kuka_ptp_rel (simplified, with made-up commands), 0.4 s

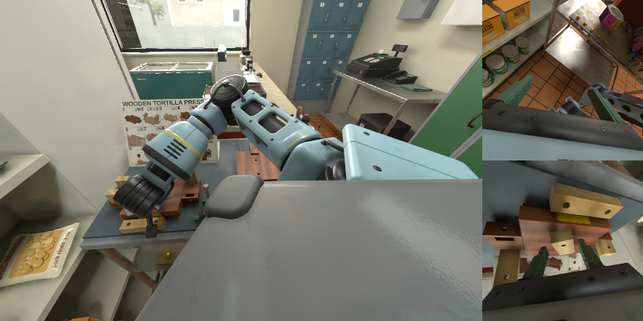R joints 125 41 -120 119 -132 83 -60, 527 -259 911, 54 -35 -77, 54 84 0, 58. L joints 37 76 -97 132 -56 -30 -78, 188 209 716, 47 -57 -67, -63 -75 20, 110. Torso joints 428. Base. Head -66 40. Camera 136 -78 1347, 31 -70 -64, -92 -40 0

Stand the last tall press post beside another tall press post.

R: PTP_REL {A1 -2.52, A2 -0.65, A3 -0.83, A4 -2.96, A5 -2.19, A6 -1.90, A7 0.35}
L: PTP_REL {A1 -0.02, A2 0.01, A3 0.01, A4 -0.02, A5 -0.07, A6 0.02, A7 0.07}
